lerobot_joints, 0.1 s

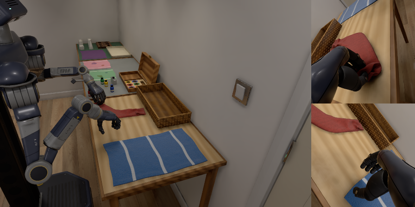R joints 76 22 -82 130 29 -89 0, 390 -152 860, 5 3 -100, 90 43 5, 50, tips 15 14 124, 21 79 125, 4 80 125, -12 80 121, -28 81 109. L joints 94 53 -99 106 87 -65 -55, 383 235 795, 6 -11 -99, -47 88 -12, 4, tips 16 -42 120, 21 -60 123, 4 -63 124, -12 -62 122, -28 -64 109. Torso joints 516. Base. Camera 280 -1014 1507, 34 80 -50, 93 -37 4
{"right_j1.pos": 75.8, "right_j2.pos": 22.4, "right_j3.pos": -82.4, "right_j4.pos": 130.0, "right_j5.pos": 29.3, "right_j6.pos": -89.2, "right_j7.pos": 0.2, "right_grip.pos": 52, "right_thumb_x.pos": 14.9, "right_thumb_y.pos": 14.2, "right_thumb_z.pos": 124.5, "right_index_x.pos": 21.1, "right_index_y.pos": 78.9, "right_index_z.pos": 125.1, "right_middle_x.pos": 3.8, "right_middle_y.pos": 79.6, "right_middle_z.pos": 124.9, "right_ring_x.pos": -12.4, "right_ring_y.pos": 79.9, "right_ring_z.pos": 121.3, "right_little_x.pos": -27.6, "right_little_y.pos": 81.5, "right_little_z.pos": 109.1, "left_j1.pos": 94.0, "left_j2.pos": 53.3, "left_j3.pos": -98.5, "left_j4.pos": 105.9, "left_j5.pos": 87.4, "left_j6.pos": -64.5, "left_j7.pos": -55.4, "left_grip.pos": 4, "left_thumb_x.pos": 15.9, "left_thumb_y.pos": -42.1, "left_thumb_z.pos": 120.3, "left_index_x.pos": 20.7, "left_index_y.pos": -59.6, "left_index_z.pos": 123.3, "left_middle_x.pos": 3.9, "left_middle_y.pos": -63.1, "left_middle_z.pos": 123.6, "left_ring_x.pos": -12.4, "left_ring_y.pos": -62.4, "left_ring_z.pos": 121.6, "left_little_x.pos": -28.0, "left_little_y.pos": -64.4, "left_little_z.pos": 109.2, "t1.pos": 516.4, "forward.pos": 0.0, "left.pos": 0.0, "turn_left.pos": 0.0}

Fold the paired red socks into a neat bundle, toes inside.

{"right_j1.pos": 92.7, "right_j2.pos": 13.5, "right_j3.pos": -91.8, "right_j4.pos": 134.0, "right_j5.pos": 23.9, "right_j6.pos": -92.8, "right_j7.pos": -6.8, "right_grip.pos": 52, "right_thumb_x.pos": 15.1, "right_thumb_y.pos": 14.8, "right_thumb_z.pos": 124.5, "right_index_x.pos": 21.0, "right_index_y.pos": 78.9, "right_index_z.pos": 125.1, "right_middle_x.pos": 3.8, "right_middle_y.pos": 79.6, "right_middle_z.pos": 124.9, "right_ring_x.pos": -12.4, "right_ring_y.pos": 80.0, "right_ring_z.pos": 121.4, "right_little_x.pos": -27.5, "right_little_y.pos": 81.7, "right_little_z.pos": 109.1, "left_j1.pos": 93.5, "left_j2.pos": 53.2, "left_j3.pos": -98.5, "left_j4.pos": 105.8, "left_j5.pos": 87.1, "left_j6.pos": -64.3, "left_j7.pos": -55.1, "left_grip.pos": 0, "left_thumb_x.pos": 16.5, "left_thumb_y.pos": -45.8, "left_thumb_z.pos": 119.3, "left_index_x.pos": 20.7, "left_index_y.pos": -57.4, "left_index_z.pos": 122.6, "left_middle_x.pos": 3.9, "left_middle_y.pos": -61.2, "left_middle_z.pos": 123.7, "left_ring_x.pos": -12.4, "left_ring_y.pos": -60.7, "left_ring_z.pos": 121.6, "left_little_x.pos": -27.5, "left_little_y.pos": -62.7, "left_little_z.pos": 109.2, "t1.pos": 516.7, "forward.pos": 0.0, "left.pos": 0.0, "turn_left.pos": 0.0}
